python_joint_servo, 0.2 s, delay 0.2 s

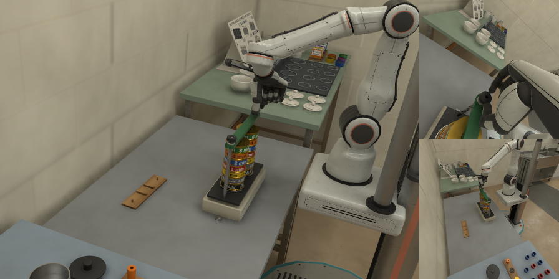R joints -15 -11 129 -67 96 93, 406 -58 1024, -1 -5 -100, -9 -100 5, 16, tips 23 40 154, 25 91 156, 9 64 89, -13 61 80, -32 59 72. Torso joints 493. Base. Camera 60 1488 1688, 29 -84 -45, -93 -37 9
arm.servo_j([-0.255, -0.193, 2.258, -1.166, 1.673, 1.631])
arm.gripper.move(0.016)
arm.move_thumb(0.023, 0.040, 0.154)
arm.move_index(0.025, 0.091, 0.156)
arm.move_middle(0.009, 0.064, 0.089)
arm.move_ring(-0.013, 0.061, 0.080)
arm.move_little(-0.032, 0.059, 0.072)
torso.move(0.493)
base.move(0.000, 0.000, 0.000)

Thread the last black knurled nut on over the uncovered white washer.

arm.servo_j([-0.269, -0.118, 2.188, -1.165, 1.681, 1.640])
arm.gripper.move(0.015)
arm.move_thumb(0.025, 0.041, 0.155)
arm.move_index(0.024, 0.092, 0.156)
arm.move_middle(0.009, 0.062, 0.100)
arm.move_ring(-0.014, 0.057, 0.087)
arm.move_little(-0.031, 0.058, 0.078)
